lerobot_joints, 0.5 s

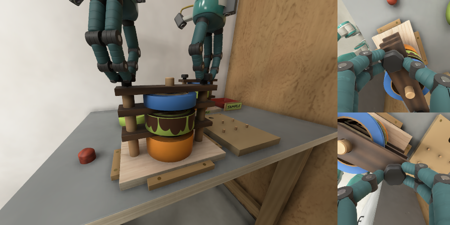R joints 112 83 -73 123 -71 91 -52, 402 -225 1012, 0 0 -100, 46 -89 0, 25, tips 0 -22 145, 12 19 146, -12 21 147. L joints 132 35 -87 94 -66 82 54, 416 -57 1013, 0 0 -100, 85 -52 0, 25, tips 0 21 145, 12 -21 147, -12 -21 146. Torso joints 431. Base. Head -25 18. Camera 188 -39 1009, 86 -39 -32, -42 -91 0
{"right_j1.pos": 112.2, "right_j2.pos": 83.0, "right_j3.pos": -73.2, "right_j4.pos": 122.9, "right_j5.pos": -71.3, "right_j6.pos": 90.9, "right_j7.pos": -51.7, "right_grip.pos": 20, "right_thumb_x.pos": 0.0, "right_thumb_y.pos": -22.3, "right_thumb_z.pos": 145.0, "right_index_x.pos": 11.5, "right_index_y.pos": 19.4, "right_index_z.pos": 145.7, "right_middle_x.pos": -11.5, "right_middle_y.pos": 20.7, "right_middle_z.pos": 146.5, "left_j1.pos": 131.8, "left_j2.pos": 34.5, "left_j3.pos": -86.7, "left_j4.pos": 94.3, "left_j5.pos": -65.9, "left_j6.pos": 82.1, "left_j7.pos": 53.7, "left_grip.pos": 20, "left_thumb_x.pos": 0.0, "left_thumb_y.pos": 21.4, "left_thumb_z.pos": 145.1, "left_index_x.pos": 11.5, "left_index_y.pos": -20.7, "left_index_z.pos": 146.6, "left_middle_x.pos": -11.5, "left_middle_y.pos": -20.8, "left_middle_z.pos": 146.3, "t1.pos": 430.9, "forward.pos": 0.0, "left.pos": 0.0, "turn_left.pos": 0.0, "pan.pos": -24.5, "tilt.pos": 18.5}

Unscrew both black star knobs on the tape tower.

{"right_j1.pos": 106.8, "right_j2.pos": 82.2, "right_j3.pos": -66.9, "right_j4.pos": 122.8, "right_j5.pos": -72.1, "right_j6.pos": 93.7, "right_j7.pos": -117.9, "right_grip.pos": 8, "right_thumb_x.pos": 0.0, "right_thumb_y.pos": -8.2, "right_thumb_z.pos": 139.7, "right_index_x.pos": 11.5, "right_index_y.pos": 10.5, "right_index_z.pos": 142.9, "right_middle_x.pos": -11.5, "right_middle_y.pos": 8.9, "right_middle_z.pos": 143.0, "left_j1.pos": 138.9, "left_j2.pos": 34.3, "left_j3.pos": -96.6, "left_j4.pos": 94.3, "left_j5.pos": -58.4, "left_j6.pos": 74.9, "left_j7.pos": 116.6, "left_grip.pos": 8, "left_thumb_x.pos": 0.0, "left_thumb_y.pos": 6.8, "left_thumb_z.pos": 140.0, "left_index_x.pos": 11.5, "left_index_y.pos": -9.9, "left_index_z.pos": 143.3, "left_middle_x.pos": -11.5, "left_middle_y.pos": -9.9, "left_middle_z.pos": 143.0, "t1.pos": 432.5, "forward.pos": 0.0, "left.pos": -0.1, "turn_left.pos": 0.0, "pan.pos": -24.6, "tilt.pos": 18.5}
